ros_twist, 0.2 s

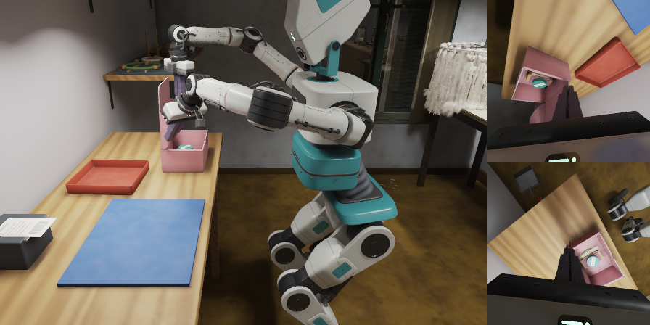R 551 -269 988, 4 0 -100, -69 72 -2, 2. L 568 5 948, 42 -51 -75, 79 62 3, 2. Base. Camera 419 1142 1351, -8 -91 -40, -100 8 0

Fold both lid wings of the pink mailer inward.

right_twist: {linear: {x: -0.036, y: 0.041, z: -0.002}, angular: {x: 0.02, y: -0.04, z: -1.00}}
right_gripper: {position: 0.000}
left_twist: {linear: {x: -0.047, y: -0.041, z: -0.002}, angular: {x: -0.06, y: -0.01, z: 1.00}}
left_gripper: {position: 0.000}
cmd_vel: {linear: {x: 0.000, y: 0.000}, angular: {z: 0.00}}
